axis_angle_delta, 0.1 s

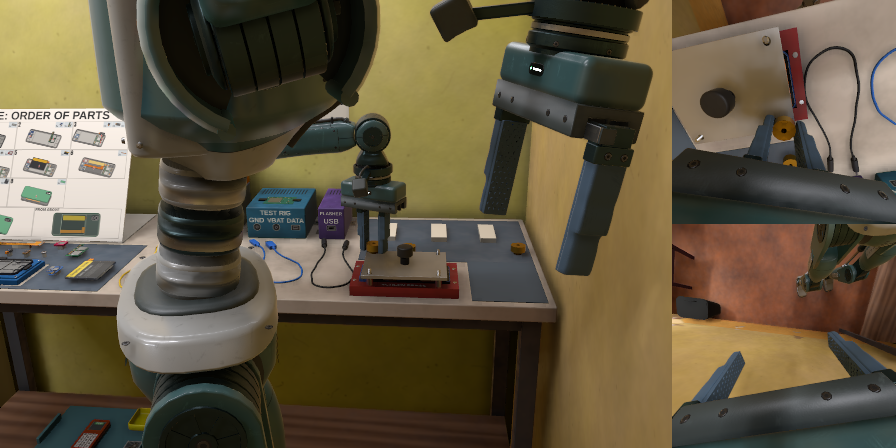R 223 -331 337, -17 2 -98, -1 100 2, 110. L 285 378 53, 0 -1 -100, -74 68 0, 27. Base. Camera 1 -751 500, 18 93 -33, 98 -20 -3

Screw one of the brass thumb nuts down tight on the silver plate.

right position: 0.0 0.0 0.0
left position: 0.0 0.0 -0.1; rotation: 0.01 0.00 -1.00 30.7; gripper: 2.3
base: 0.0 0.0 0.0
